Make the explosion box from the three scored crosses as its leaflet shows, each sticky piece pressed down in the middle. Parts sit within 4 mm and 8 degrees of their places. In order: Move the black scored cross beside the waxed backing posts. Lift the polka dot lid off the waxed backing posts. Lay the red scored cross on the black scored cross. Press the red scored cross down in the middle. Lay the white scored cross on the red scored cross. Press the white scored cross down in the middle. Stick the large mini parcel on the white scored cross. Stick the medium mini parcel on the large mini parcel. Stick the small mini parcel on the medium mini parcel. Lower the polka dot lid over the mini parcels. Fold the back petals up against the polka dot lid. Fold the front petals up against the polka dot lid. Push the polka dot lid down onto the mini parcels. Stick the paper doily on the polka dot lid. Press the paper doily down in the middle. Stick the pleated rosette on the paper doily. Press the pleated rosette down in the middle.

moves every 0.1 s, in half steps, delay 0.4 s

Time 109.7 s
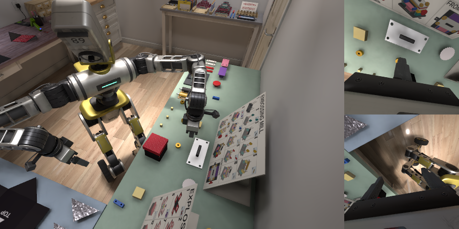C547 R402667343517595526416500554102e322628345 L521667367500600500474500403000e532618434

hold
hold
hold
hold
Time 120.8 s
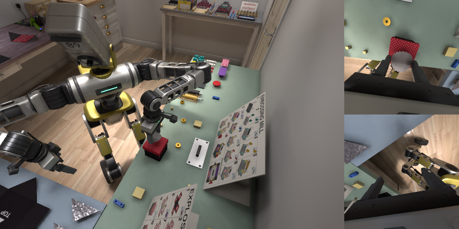C547 R396667339519595524421500561102e318628348 L481665370501600500457500410056e532614421

L504536496500502502500e504512502
L500530498
L500524500
L500516500
L500508500
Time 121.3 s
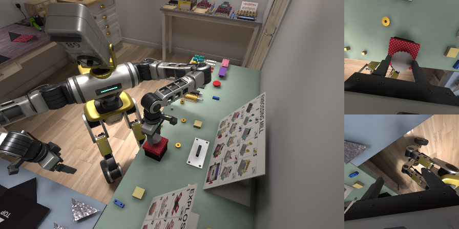C547 R396667339519595524421500561102e318628348 L481670370500600500456500410056e532616421

hold
hold
L500500500500500500513
hold
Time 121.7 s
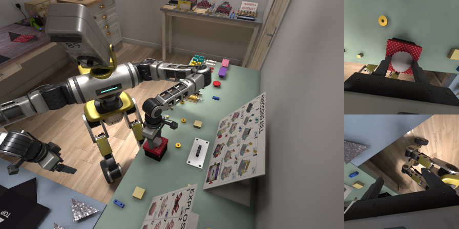C547 R396667339519595524421500561102e318628348 L481674370500600500456500410056e533618421

hold
hold
hold
hold
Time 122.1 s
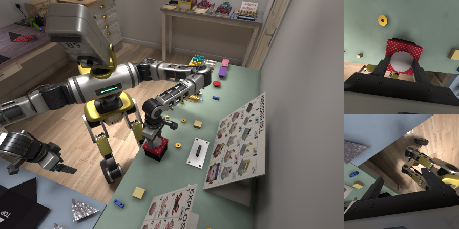C547 R396667339519595524421500561102e318628348 L481674370500600500456500410069e533618421

L500498500
L502482500
L502464500498498498500
L500456500
L500458500500500500500
L500472500
L500484500
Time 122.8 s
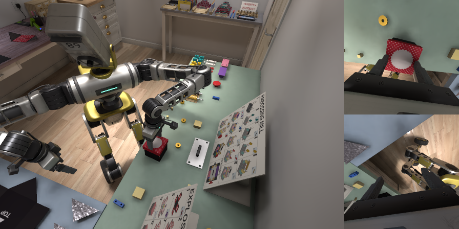C547 R396667339519595524421500561102e318628348 L482672370500600500456500410069e533616421

L500494500
L500498500
hold
hold
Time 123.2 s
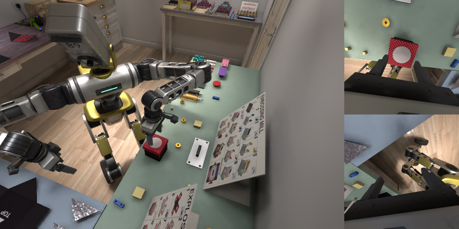C547 R396667339519595524421500561102e318628348 L482664370500600500456500410069e532613422

hold
L500500500500500500460
L500500500500500500460
L500500500500500500460
L500500500500500500471
hold
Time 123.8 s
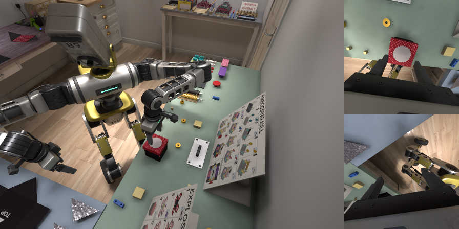C547 R396667339519595524421500561102e318628348 L482664370500600500456500410039e532613422

hold
L500512498
L500532498
L500544498
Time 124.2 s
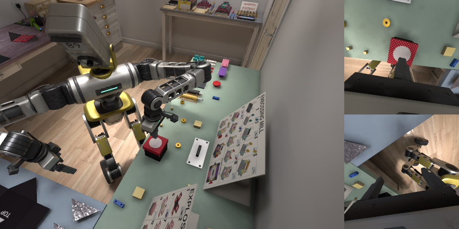C547 R396667339519595524421500561102e318628348 L482664370500600500456500410000e532613422

L500542500
L500532500
L500524500
L500516500
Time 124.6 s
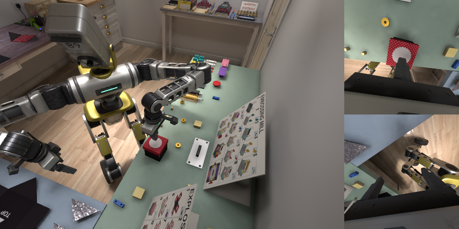C547 R396667339519595524421500561102e318628348 L482671369500600500456500410000e532616421

hold
hold
hold
L504482504e500482508
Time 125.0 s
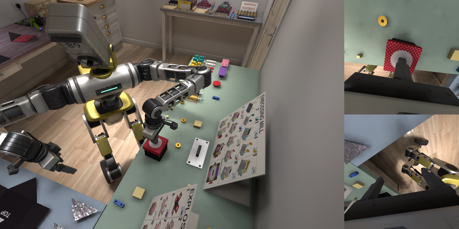C547 R396667339519595524421500561102e318628348 L482674370500600500456500410000e533619421

L510462508500496500500e502476516
L524460517500486500500
L539478527500474500500
L549492537500466500500
L553498541500466500500
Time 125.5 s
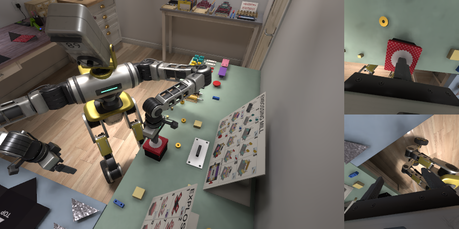C547 R396667339519595524421500561102e318628348 L483671370500600500457500410000e533616422

L553500541500466500500
L553500539502466500500
L553500541502466500500
L555500541500466500500
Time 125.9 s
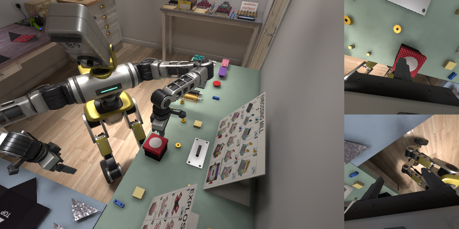C547 R396667339519595524421500561102e318628348 L494668379500600499481499402000e538616434

L555500541500466498500e507504568
L553498541500466498500e503506564
L551498539500468500500
L549500535500470500500
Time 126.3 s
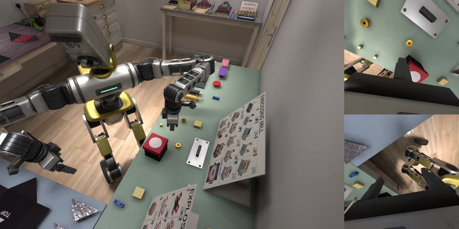C547 R396667339519595524421500561102e318628348 L504668386500600500504500400000e541619448

L539500529502474500500
L526500521502482500500
L514500510500492500500
hold
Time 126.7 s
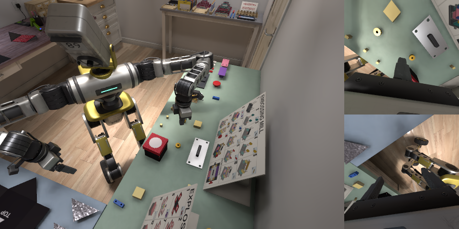C547 R396667339519595524421500561102e318628348 L515668394500600499527499404000e542622461

hold
hold
B502500496
B507500484
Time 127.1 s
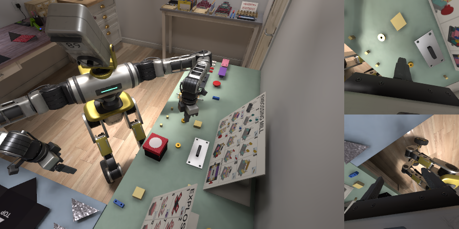C547 R396667339519595524421500561102e318628348 L519667397500600500535500406000e541623465

B515500467
B522499451
R498502498 B527498440
L498500498 B530498434
R498500500 L498500498 B531498433
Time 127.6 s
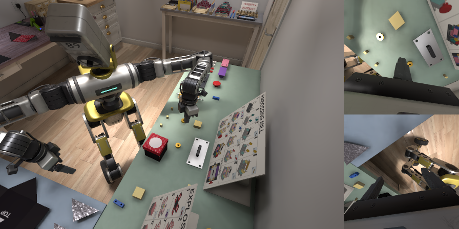C547 R394667338520595524423500564102e316628350 L518667393500600500532500405000e544623457

B529499437
B524499446
B518499459
B511499476
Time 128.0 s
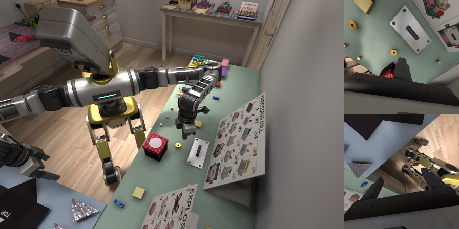C547 R379667332524595519438500578102e306628359 L512668360500600500512500401000e550623420

R502500499 L501500502
L503500503
hold
R500500500
